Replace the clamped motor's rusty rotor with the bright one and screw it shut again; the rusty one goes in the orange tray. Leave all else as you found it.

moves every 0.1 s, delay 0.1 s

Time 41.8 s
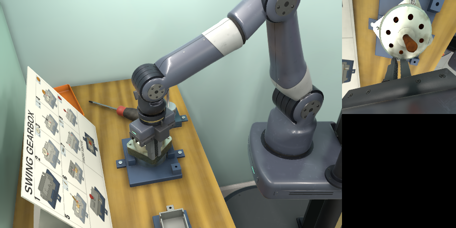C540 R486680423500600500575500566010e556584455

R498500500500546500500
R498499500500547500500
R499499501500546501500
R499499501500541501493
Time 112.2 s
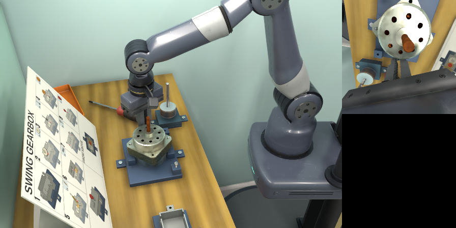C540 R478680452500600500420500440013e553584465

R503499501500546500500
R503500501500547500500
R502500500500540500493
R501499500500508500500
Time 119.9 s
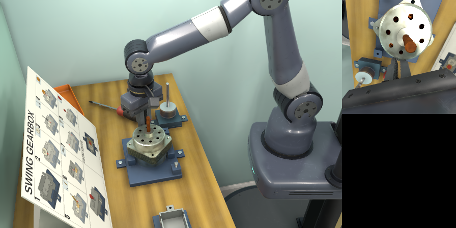C540 R478680452500600500427500431010e553584465

R501499501500500500497
R501499501500503500510
R502499502500519500504
R503499502500537500500
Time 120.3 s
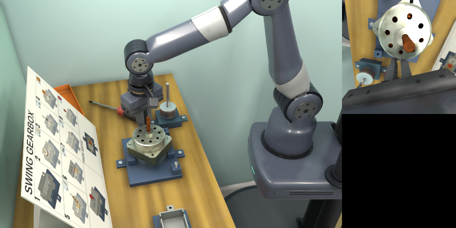C540 R478680452500600500424500436016e553584465

R503500501500545500500
R502500501500546501500
R502499501501546501500
R503499500500541500493
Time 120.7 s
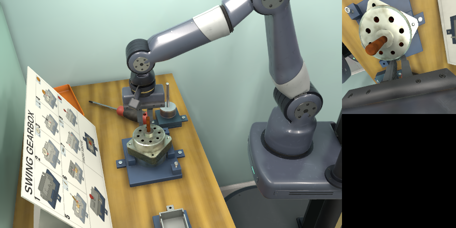C540 R479680453499600500400499496014e554584465

R502500500500508500500
R499500500500473500500
R498500500500457499500
R498500500499453499497
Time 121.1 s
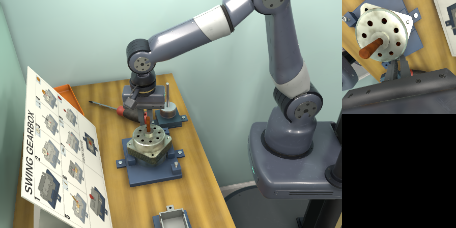C540 R479680453500600500400500493010e554584465

R498500499499452500497
R499500499500459500504
R501500500500492500500
R502499501500527501500
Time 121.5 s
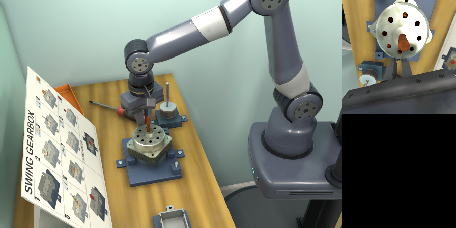C540 R478680452500600500422501438014e553584465

R502499502500544501500
R503499501500547500500
R503500501500547500500
R503500501500541500493
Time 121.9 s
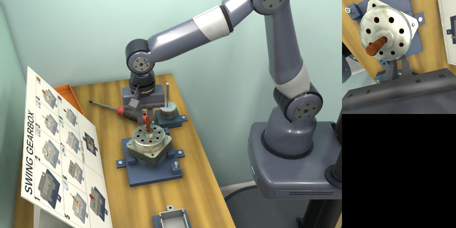C540 R479680452500600500400500496014e553584465

R501500501500507500500
R499499500500473500500
R498499500500456500500
R498499500500454500500
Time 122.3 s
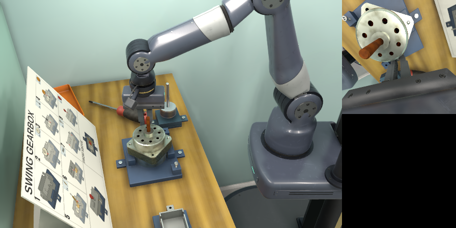C540 R479680452500600500400500492010e554584465

R499499500500454500497
R499499500499460500504
R501499500500493500500
R502499501500527500500
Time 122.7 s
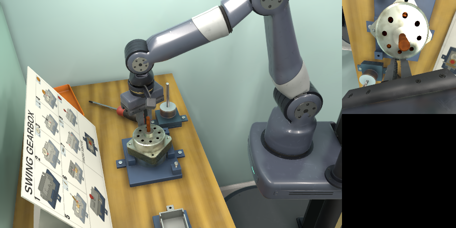C540 R478680452500600500421500438014e553584465

R503500501500543500500
R503500502500547500500
R503499501500547500500
R502499500500540500493
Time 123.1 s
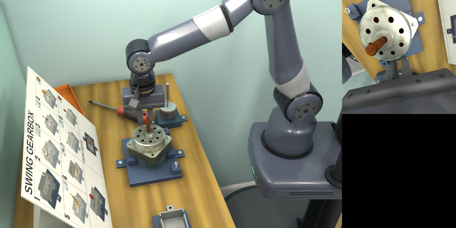C540 R479680452500600500400500497014e553584465

R501500500500508500500
R499500501500473500500
R498500501500456500500
R498500500500454500500
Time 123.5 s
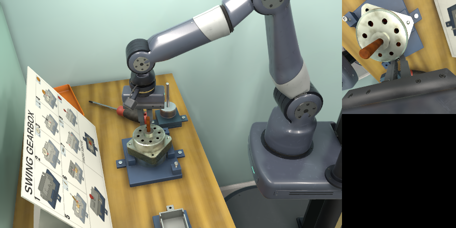C540 R479680452500600500400500493010e554584465

R498500500500453500497
R499500500500459500504
R501500501500493500500
R502499501500527500500
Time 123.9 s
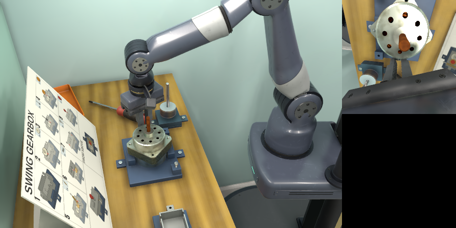C540 R478680452500600501422500438014e553584465

R502499501500544501500
R503499501500547501500
R503499501500546500500
R502500501500540500493
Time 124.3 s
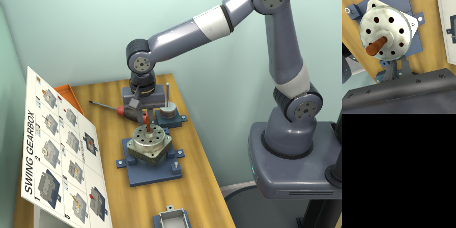C540 R479680452500600500400500496014e554584465

R501500500500508500500
R499500500500473500500
R498500500500456500500
R498500500499454500500
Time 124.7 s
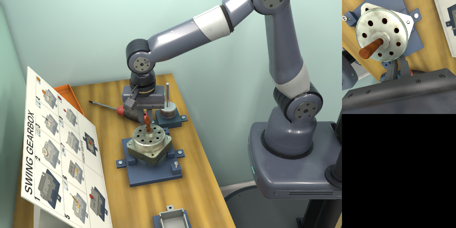C540 R479680452500600500400500493010e554584465

R498500499499453500497
R499500499500460500504
R501500500500493500500
R502500501500527500500
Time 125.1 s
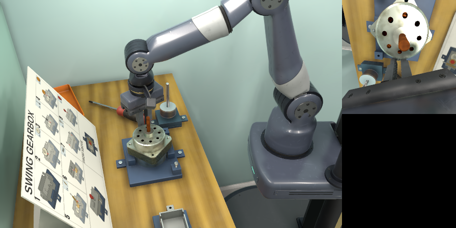C540 R478680452500600500421500438014e553584465

R502499502500543500500
R503499502500547501500
R503499501500546501500
R503499500500540500493
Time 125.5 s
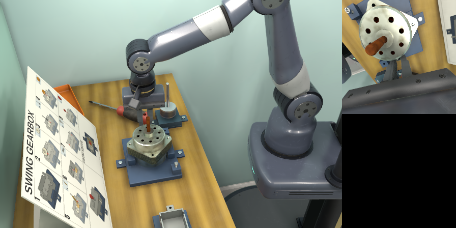C540 R479680452500600500400500497014e554584465

R501500500500507500500
R499500501500473500500
R498500500500457500500
R498500500500453500497
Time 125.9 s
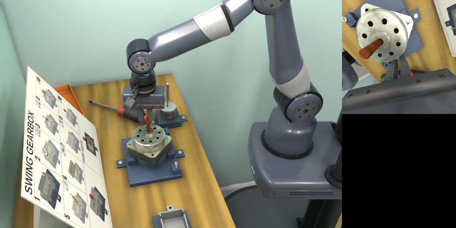C540 R479680452500600500400500493010e554584465

R498500500500453500497
R499500500500460499504
R501500501500492500500
R502500501500527500500
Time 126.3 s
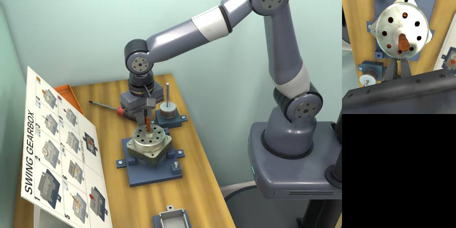C540 R478680452500600500421500438014e553584465

R503499501500544500500
R502499501500547500500
R503499501500547501500
R503500501501539501493
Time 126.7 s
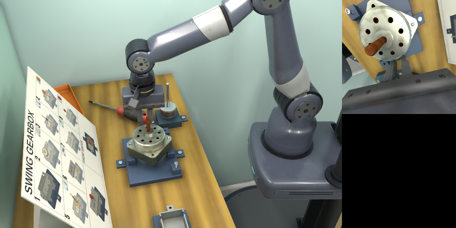C540 R479680452500600500400500496014e553584465

R501500500500508500500
R499499500500473499500
R498499500500456500500
R498499500499453500497
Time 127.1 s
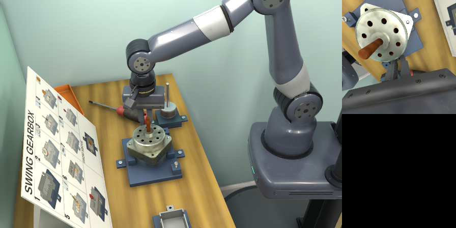C540 R479680452500600501400500493010e554584465

R499499499499453500497
R499499499500456500500
R500500500500474500497
R501500500500491500497
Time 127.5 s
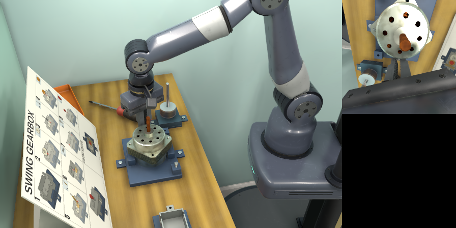C540 R478680452500600500425500434010e553584465

R501500501500498500497
R502500501500500500497
R502500501500501500497
hold
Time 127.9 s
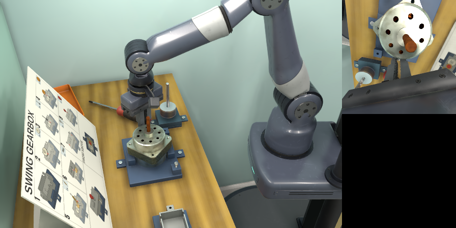C540 R478680452499600500427500431010e553584465

hold
R502500501500519500504
R503500502500539500500
R503499502500547500500
R503499501500547500500
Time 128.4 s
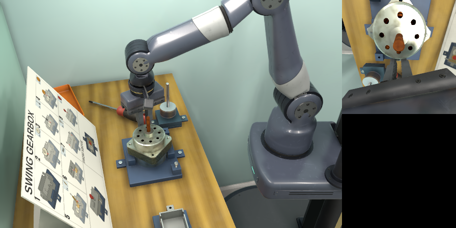C540 R478680452500600500411500454014e553584465

R503499500500547500500
R502500500500541500493
R501500501500508500500
R499500501500473500500
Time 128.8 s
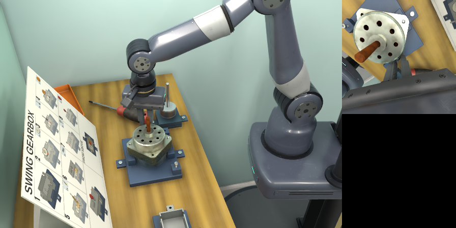C540 R479680452500600500402500519010e554584465

R498500501500456500500
R498500500500454500496
R498500500500453500500
R499500500500460500510
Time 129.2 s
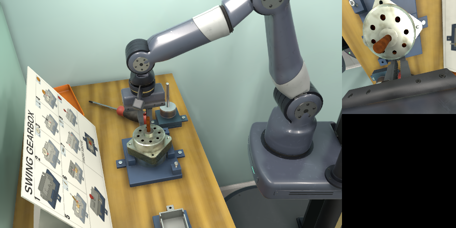C540 R478680452500600500406500467010e553584465

R501500501500493500504
R502499501500528500500
R502499501500543500500
R502499501500546500500
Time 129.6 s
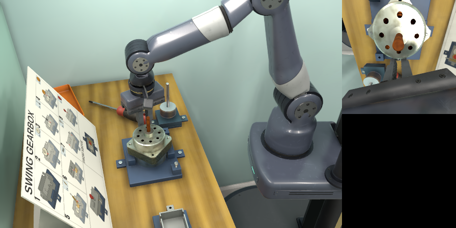C540 R478680452500600500411500455014e553584465

R503500501500547501500
R503500500500540501493
R501499500500508500500
R499499500500474500500
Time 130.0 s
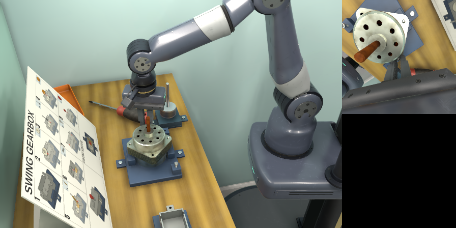C540 R479680452500600500402500518010e554583465

R498499500500456500500
R498499500499452500497
R498499500499453499497
R499499500500460500504
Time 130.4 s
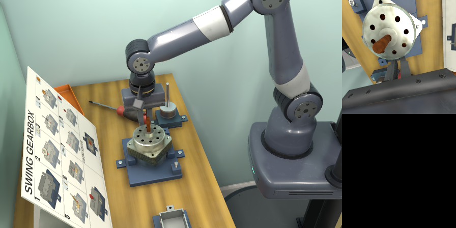C540 R478680452500600500406500466010e553584465

R501499500500492500500
R502499501500527500500
R502500501500544500500
R503500501500547501500
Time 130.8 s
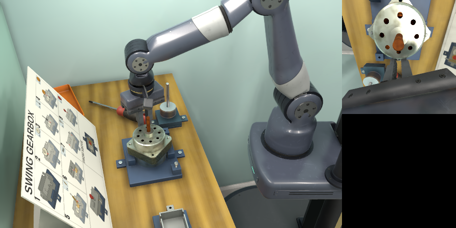C540 R478680452500600500411500454014e553584465

R503499501501546501500
R503499501501540500493
R501500500500508500500
R499500501499473500500
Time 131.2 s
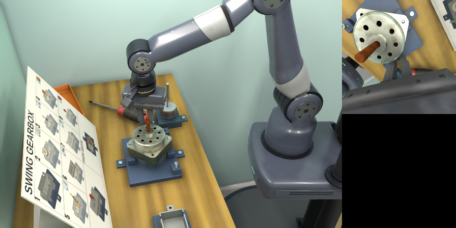C540 R479680452500600501402500519011e554584465

R498500500499456500500
R498500500500454500496
R498500500500454500500
R499500500500459500510
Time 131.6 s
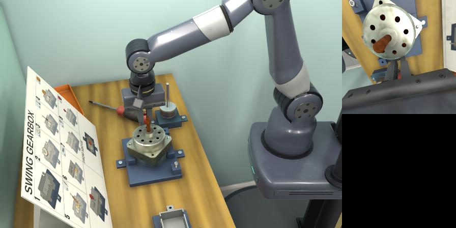C540 R478680452500600500405500467010e553584465

R501500501500492500504
R502500501500527500500
R502499501500544500500
R503499501500546500500
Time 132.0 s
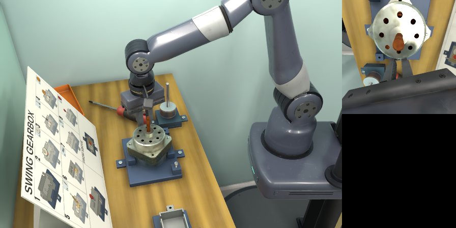C540 R478680452500600500411500455014e553584465

R503499501500546500500
R503500501500541500493
R501500500500508500500
R499500501500473500500
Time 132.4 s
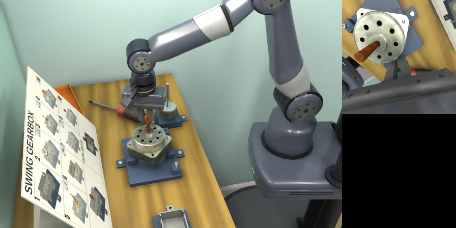C540 R479680452500600500402500519010e554584465

R498500500500457500500
R498500500500453500497
R498500500500453500497
R499500500500459500504
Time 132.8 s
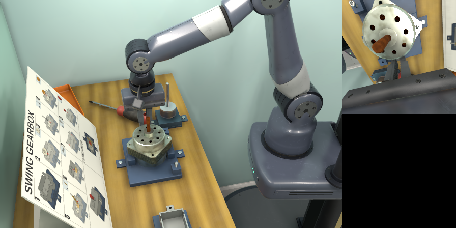C540 R478680452500600500405500467010e553584465

R501500500500492500500
R502500501500527500500
R502499501500543501500
R503499501500547501500
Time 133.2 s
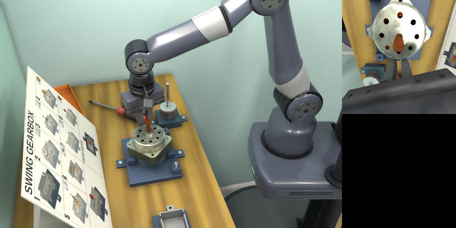C540 R478680452500600500411500454014e553584465

R503499501500547500500
R502500501500540500493
R501500501500509500500
R500499500500474500500
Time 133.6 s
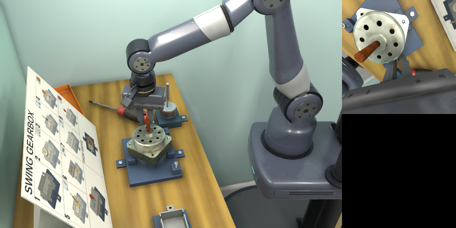C540 R479680452500600500402500518013e554584465

R498499500500457500500
R498499500500453500500
R498499500499453500497
R499499500499460500504
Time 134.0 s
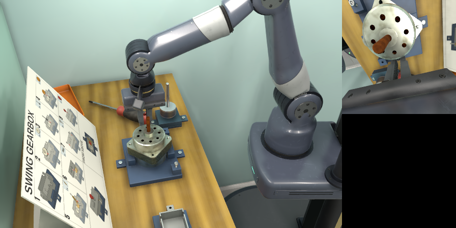C540 R478680452500600500406500467010e553584465

R501499500500492500500
R502499501500527500500
R503500501500544500500
R503500501500547500500
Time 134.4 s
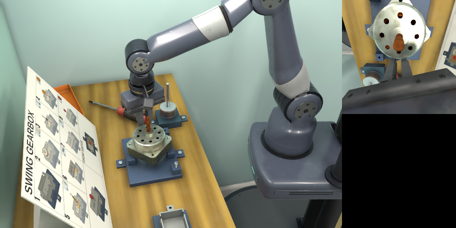C540 R478680452500600500411500454014e553584465

R503500501501547500500
R502499501501540500493
R501499500500508500500
R499499500499474500500
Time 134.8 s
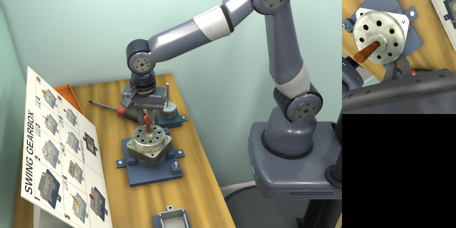C540 R479680452500600500402500518011e554584465

R498499500499457500500
R498499500500453500497
R498499500500454500497
R499499500499456500497
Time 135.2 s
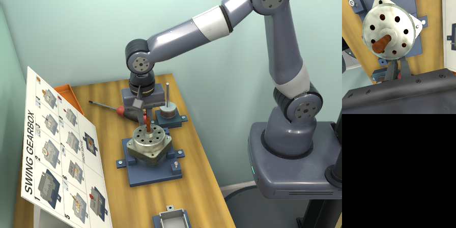C540 R478680452500600500405500467010e553584465

R500499500499473500497
R501499500500490500500
hold
hold
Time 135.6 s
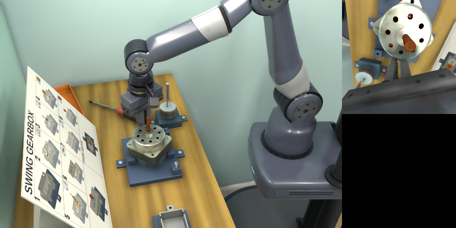C540 R478680452500600500427500431010e553584465

R502499501500520500510
R503499502500539500504
R503499502500547500500
R503500501500546500500
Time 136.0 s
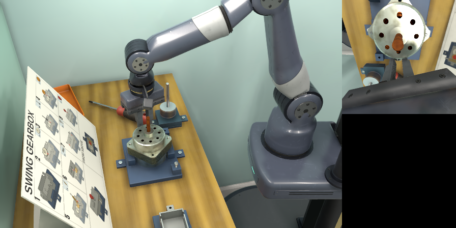C540 R478680452500600500411500455017e553584465

R503500501500546500500
R502500500501540500493
R501500500500507500500
R499500500500473500500
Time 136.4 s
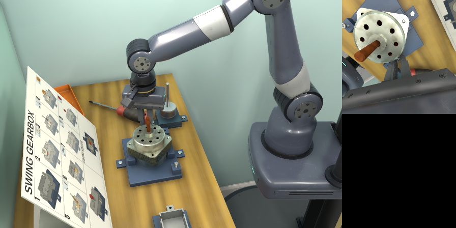C540 R479680452500600500402500518010e554584465

R498500500500457500500
R498500500500453500497
R499500500499454500497
R499500499499459500504
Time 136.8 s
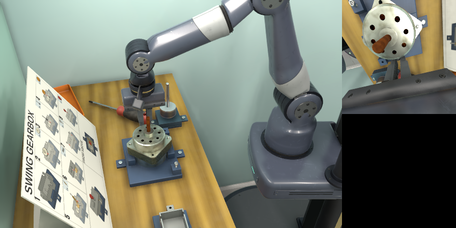C540 R478680452500600500405500467010e553584465

R501500500500493500500
R502499501500527500500
R502499502500543500500
R503499502500547500500
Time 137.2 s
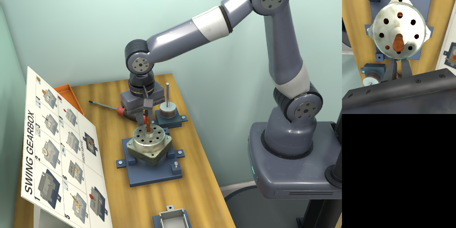C540 R478680452500600500411500454014e553584465

R503500501501547500500
R503500500501541501493
R501500500500507500500
R499499501499473500500
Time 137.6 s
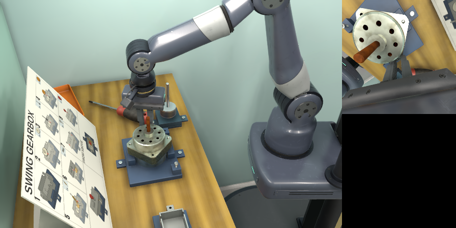C540 R479680452500600501402500519011e554584465

R498499500499457500500
R498499500500454500497
R498499500500454500497
R499499500500459500504
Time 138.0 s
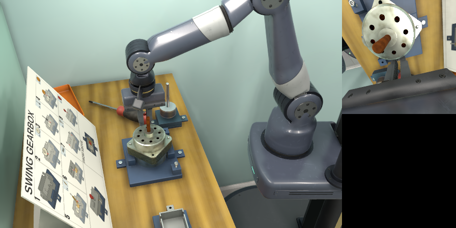C540 R478680452500600500405500467010e553584465

R501499501500492500500
R502499501500527500500
R502499501500544500500
R503500501500547500500
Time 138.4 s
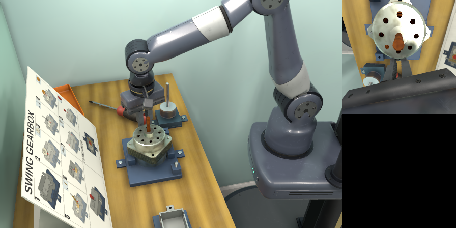C540 R478680452500600500411500454014e553584465

R503500501500546501500
R503499500500539501493
R501499500500507500500
R499500501500473499500
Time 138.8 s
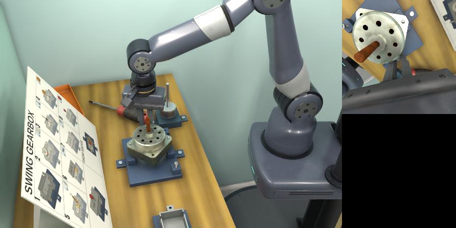C540 R479680452499600500402499518013e554583465

R498500501500457499500
R498500500500454500500
R498500500500453500497
R499500500500460500504
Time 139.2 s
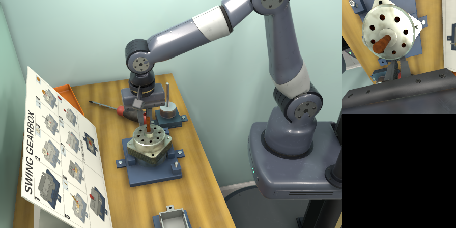C540 R478680452500600500406500467010e553584465

R501500501500492500500
R502499501500526500500
R502499501500544501500
R502499501500547501500
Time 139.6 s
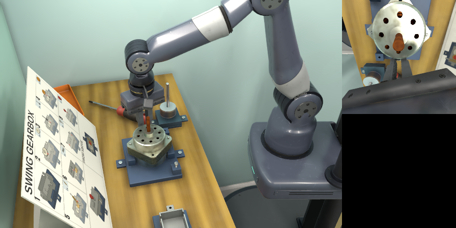C540 R478680452500600500411500454014e553584465

R503499501500546500500
R503500501500540500493
R501500500500508500500
R499500500500473500500
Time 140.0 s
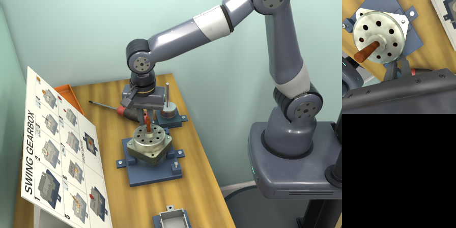C540 R479680452500600500402500519010e554584465

R498500500500456500500
R498500500499453500497
R498500500499453500497
R499500500500460500510
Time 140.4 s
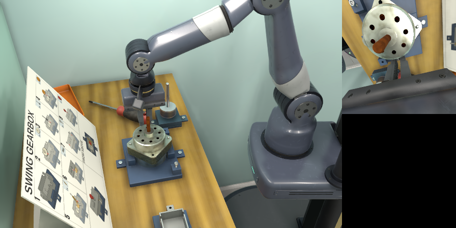C540 R478680452500600500406500467010e553584465

R501500500500492500504
R502500501500527500500
R502499502500544500500
R503499501500547500500
